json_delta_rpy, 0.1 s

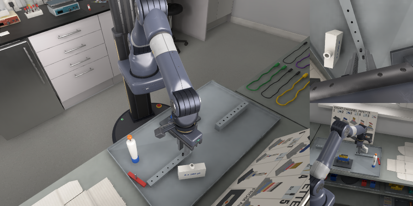R 628 -74 55, -1 0 -100, -97 -26 1, 20. Base. Camera 990 -292 669, -69 25 -68, 41 91 -8

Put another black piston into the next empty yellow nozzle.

{}
